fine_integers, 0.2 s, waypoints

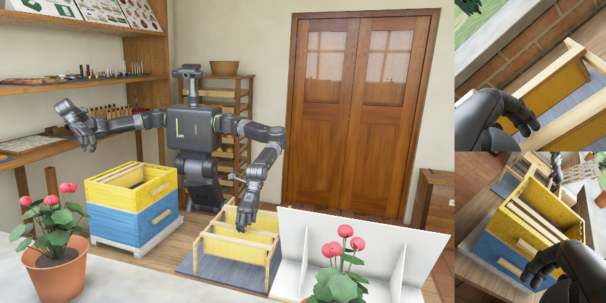R 477 -328 361, 0 0 -100, 9 100 0, 27, tips 15 25 124, 24 68 126, 6 68 126, -10 40 66, -21 39 60. L 569 478 155, 5 0 -100, -100 2 -5, 27, tips 15 -26 124, 24 -68 126, 7 -68 125, -10 -40 66, -22 -39 60. Base. Camera 1663 798 785, -91 -32 -27, -34 94 1
47747,-32783,36063,1481,31347,1,2729,1497,2546,12449,2424,6774,12578,602,6776,12556,-1004,4000,6601,-2102,3875,5984,56870,47828,15524,-21765,22167,-626,2729,1470,-2560,12443,2406,-6784,12563,684,-6793,12544,-984,-4036,6607,-2158,-3888,5964,0,0,0

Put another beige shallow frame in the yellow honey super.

47736,-32770,36071,1482,31346,8,2728,1488,2526,12448,2427,6769,12580,599,6781,12552,-1012,4014,6548,-2060,3874,5977,56856,47848,15527,-21771,22164,-621,1841,1470,-3060,12443,2406,-6184,12563,584,-6293,12544,-986,-4043,6622,-2137,-3887,5966,-5,3,0
